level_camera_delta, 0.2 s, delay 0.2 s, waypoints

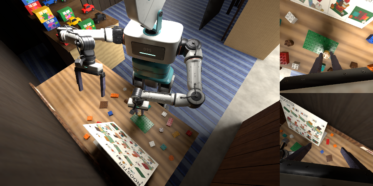R -294 603 406, -14 90 -42, -95 0 30, 128. L -40 883 393, 1 100 0, -97 1 25, 31. Base. Camera 938, -4 84 54, 100 4 0

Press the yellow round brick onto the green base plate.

R500500500500500500500 L456503485499481501470 B500500500
